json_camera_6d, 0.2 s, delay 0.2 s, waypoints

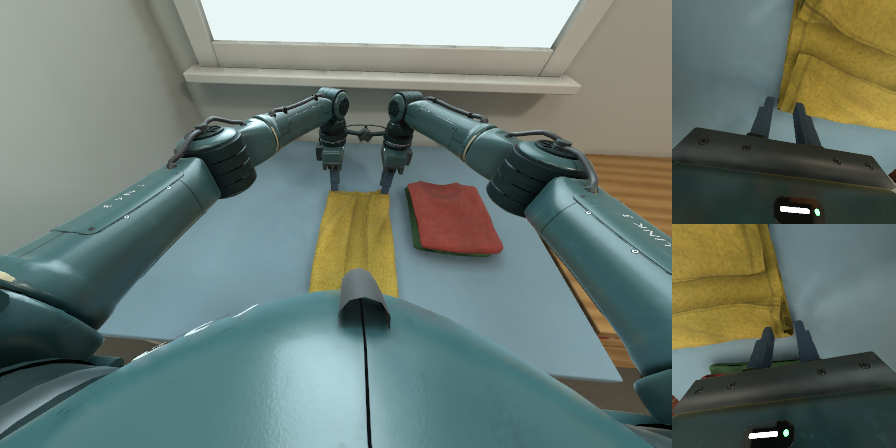R 138 -109 641, -8 71 70, 7 -69 72, 30. L -2 -118 646, 3 72 69, -9 69 -71, 28. Base. Head 5 52. Camera 476, 0 -62 -79
{"right": {"position": [0.138, -0.109, 0.641], "rotation": [-0.994, -0.106, -0.001, 0.073, -0.693, 0.717], "gripper": 0.030}, "left": {"position": [-0.002, -0.118, 0.646], "rotation": [0.995, 0.040, -0.091, -0.093, 0.693, -0.715], "gripper": 0.028}, "base": [0.000, 0.000, 0.000], "head": [0.088, 0.907]}

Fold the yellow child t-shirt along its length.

{"right": {"position": [0.138, -0.100, 0.652], "rotation": [-0.994, -0.106, -0.002, 0.072, -0.693, 0.717], "gripper": 0.030}, "left": {"position": [-0.002, -0.108, 0.659], "rotation": [0.995, 0.039, -0.090, -0.092, 0.694, -0.714], "gripper": 0.027}, "base": [-0.001, 0.000, 0.000], "head": [0.089, 0.906]}
